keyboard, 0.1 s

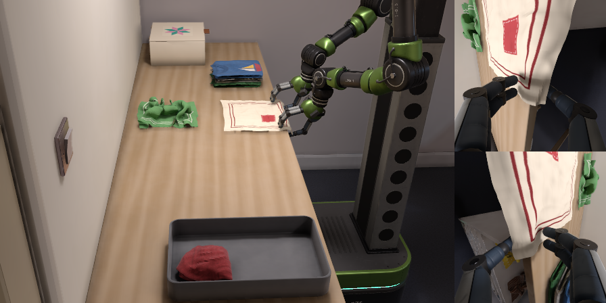R 217 914 1925, -76 64 -5, -64 -77 -5, 41, tips 0 -29 145, 12 28 146, -12 28 146. L 231 915 1710, -76 64 -5, 64 77 4, 40, tips 0 29 146, 12 -28 146, -12 -28 147. Base. Camera 914, 1 51 86, 100 -1 0

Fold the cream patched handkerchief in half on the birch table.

R> d1 r1 x8 thumb 0 2 0 index 0 -1 0 middle 0 -1 0 L> d1 r1 x10 thumb 0 -2 0 index 0 1 0 middle 0 2 0
